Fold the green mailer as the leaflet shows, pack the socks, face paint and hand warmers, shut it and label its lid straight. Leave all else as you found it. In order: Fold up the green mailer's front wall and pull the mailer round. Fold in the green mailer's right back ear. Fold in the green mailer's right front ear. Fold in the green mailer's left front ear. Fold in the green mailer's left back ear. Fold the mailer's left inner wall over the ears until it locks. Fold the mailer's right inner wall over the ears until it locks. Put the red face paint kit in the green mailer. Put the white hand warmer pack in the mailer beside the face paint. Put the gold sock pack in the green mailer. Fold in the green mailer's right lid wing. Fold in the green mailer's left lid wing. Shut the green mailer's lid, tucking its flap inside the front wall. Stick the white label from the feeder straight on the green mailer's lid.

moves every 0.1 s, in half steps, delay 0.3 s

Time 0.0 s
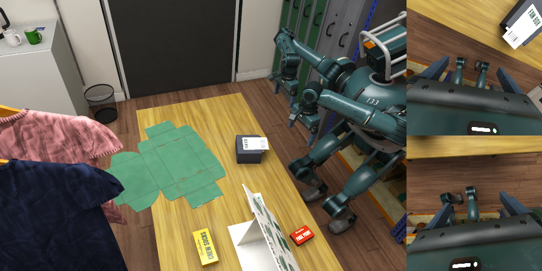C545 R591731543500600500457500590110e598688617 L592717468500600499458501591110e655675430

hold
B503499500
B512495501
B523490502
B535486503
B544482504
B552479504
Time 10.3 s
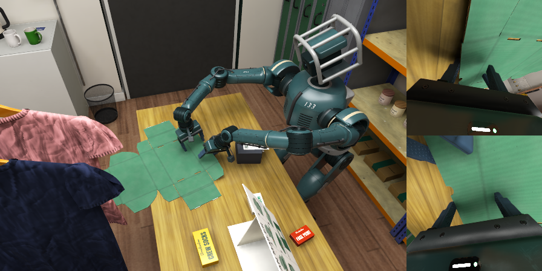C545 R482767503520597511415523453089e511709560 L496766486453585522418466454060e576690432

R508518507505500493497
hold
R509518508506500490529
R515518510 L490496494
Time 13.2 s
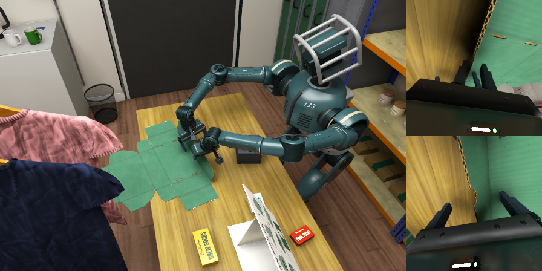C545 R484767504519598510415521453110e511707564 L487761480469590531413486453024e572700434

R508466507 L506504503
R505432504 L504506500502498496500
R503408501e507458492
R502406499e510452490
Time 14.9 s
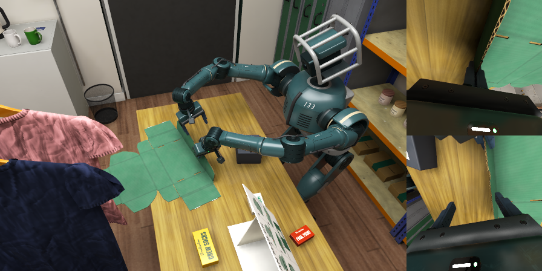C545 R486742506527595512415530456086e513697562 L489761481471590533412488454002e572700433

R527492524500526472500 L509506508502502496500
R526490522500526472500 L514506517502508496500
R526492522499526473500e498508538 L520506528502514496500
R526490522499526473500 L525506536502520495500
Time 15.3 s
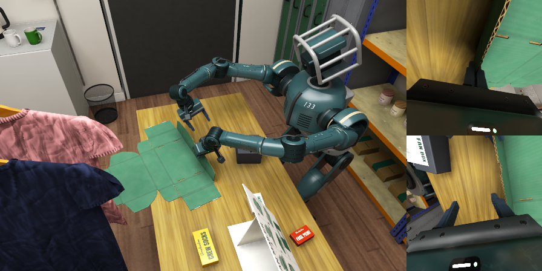C545 R491740511544589506415544470075e512699567 L489761482471590532412488454002e572700433

R526490522499526473500 L528506537503522494500
R525490520499526473500 L527506535503520494500e497502506
R525490520500526475500 L528506537502520495500
R524490521501524474500 L528504537502520495500
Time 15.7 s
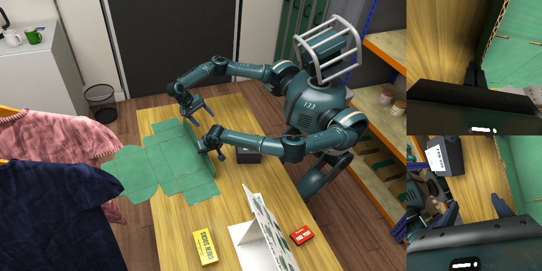C545 R497738516561579495421560486075e512701575 L493761487476590535408490463002e572700433

R523490519500524472500 L527504535502522495500
R523488519499526473500 L525506536502522495500
R524488521499526473500 L524506539502520495500
R523488519499526473500 L524506539502520495500
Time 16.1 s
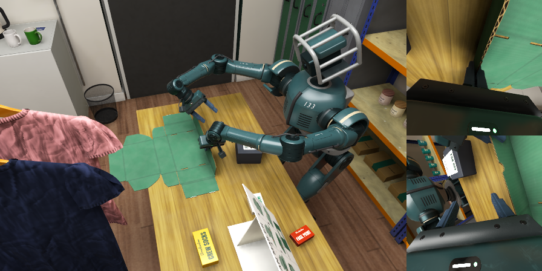C545 R502735520573566483433574500075e512705584 L498761493482590539403492475002e572700434

R520490519500524475500 L523506537502520495500
R518490520498524476500 L522506536502520495500
R515492514498518480500 L519504529502516495500
R510494510499512487500 L515504522502512495500
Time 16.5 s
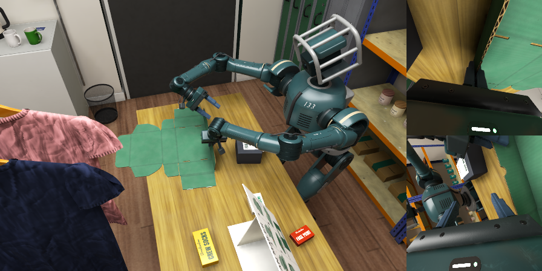C545 R507733524580551467450586511075e515709596 L503761500490591541401494489002e570701436

R505496504501506493500 L510504513
hold
hold
hold
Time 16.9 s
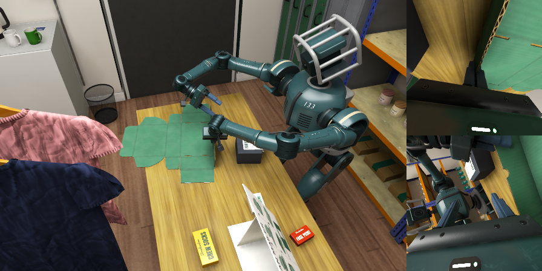C545 R510731527581540457463591516075e518711604 L505761505495591542400496498002e569702439

hold
L503506501 B499500499
L503506498 B500500498
L506506494501500497500 B500499496
L506506490 B500498495
L506506487501498497500 B500498493
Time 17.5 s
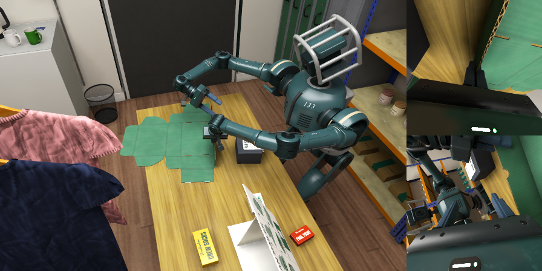C545 R511731527581540457463592516075e519711605 L506761505495591542400496499002e569702439

L507506484502498499500 B500498492
L508506482501496497500 B501498490
L510506478501496497500 B501497489
L511506475501496497500 B501496488
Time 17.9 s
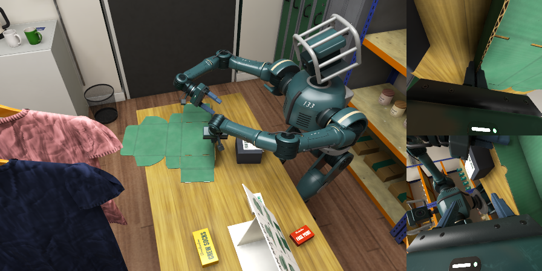C545 R510731530580540456463592516075e520711607 L506761505496591542400496499002e568702439

L509506472501496497500 B500496487
L510506469501494497500 B500496485
L512506468502494499500 B500496484
L512506465502494499500 B501495483
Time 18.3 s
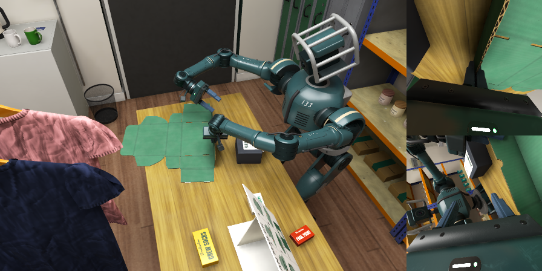C545 R509731535579540453464592518075e521711611 L506761505496591542400496499002e567701437

L513506463501494497500e521492468 B501495482
L514506460501494497500 B501495481
L514506460501492497500 B501495480
L515506457501492497500 B501494479
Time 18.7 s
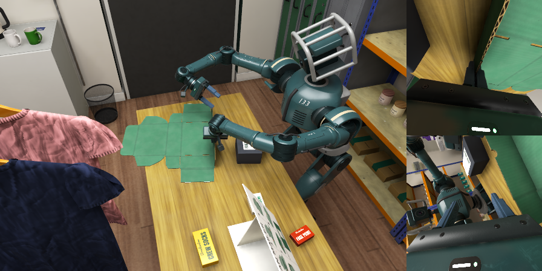C545 R509731542576540449465592519075e525711617 L506761505495591542400496499002e565700435

L515506454502492499500 B500494478
L516506452500492500500 B500494477
L516506452501492497500 B501494477
L516506452501492497500 B501493477
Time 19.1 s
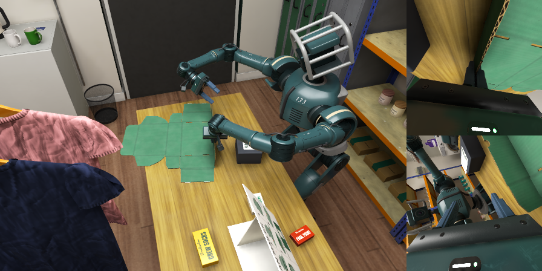C545 R509731551573540445466592521075e529711625 L506761505496591542400496499002e563698433

L517506449501490497500 B501493476
L517506449500490500500 B501493475
L517506449501490497500e533494461 B501493475
L516506447501490497500 B501493475
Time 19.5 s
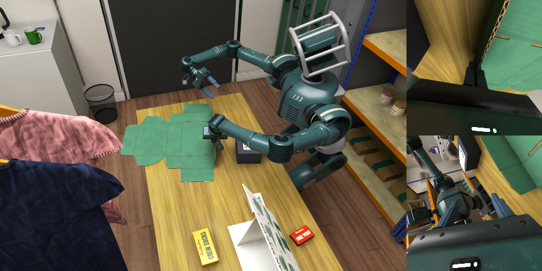C545 R510731561569540440468592524075e535711634 L506761506496591542400496499002e561697431

L518506446501490497500 B501493475
L518506446500490500500 B501493475
L518506446500490500500 B501493475
L516506447499490498500 B501493475
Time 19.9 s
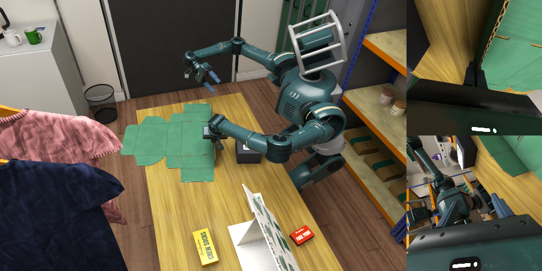C545 R511731572564540435470592526075e541711643 L506761506496591542400496499002e559696429

L516506447501490497500 B501493475
L516506447501492497500 B500493475
L516506447499492498500e538500465 B500494476
L517506449500492500500e537500468 B501494476
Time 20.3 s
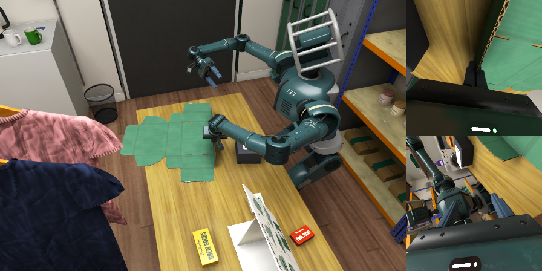C545 R513731583559540430472592528075e549711651 L506761506496591542400496499002e557696428

L516506452499490498500 B501494477
L515506453501490497500 B501494477
L515506453499492498500 B501494478
L515504453499492498500 B501494479
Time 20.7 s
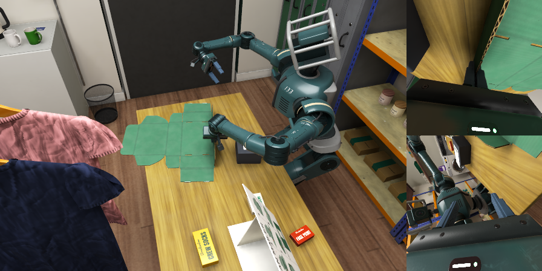C545 R516731593554540426474592530075e557711659 L506761506496590542400496500002e557697427

L514506455499492498500 B501494480
L513504458499492498500 B501495481
L512506461499492498500 B500495482
L512504464499494498500 B500495483
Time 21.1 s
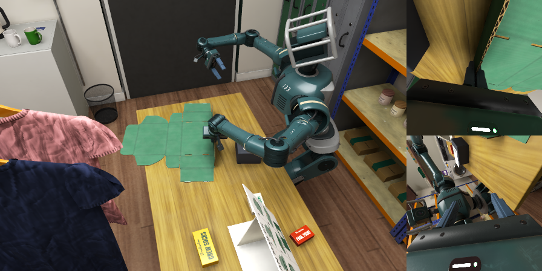C545 R519731603549540423476592532075e564711665 L506761506496590542400496500002e556698427

L510504465499494498500 B500495484
L510504469499494498500 B501496485
L509504472499494498500 B501496486
L508504474 B501497487
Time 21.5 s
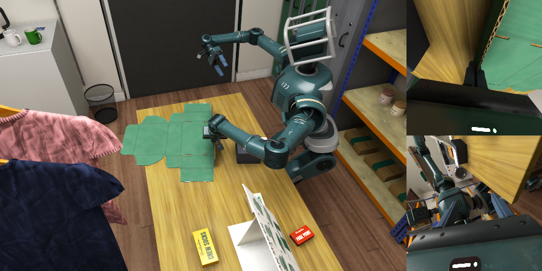C545 R523731610545540420477592533075e571711670 L506761506496590542400496500002e557700427

L508504477499496498500 B500497489
L506506478499496498500 B500497490
L506506483499496498500 B500498492
L505506485 B500498493
